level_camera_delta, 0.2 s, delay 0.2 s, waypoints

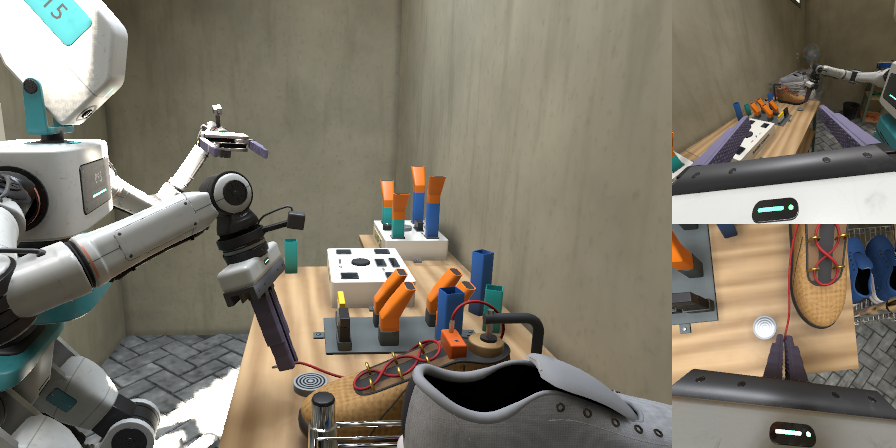R -71 358 670, 32 95 -4, -19 2 -98, 5. L -257 108 1340, 49 15 -86, -86 -7 -50, 128. Base. Camera 431, 0 22 98, 100 -1 0

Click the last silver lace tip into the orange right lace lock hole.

R542450485495479459495 L500499500 B500500500
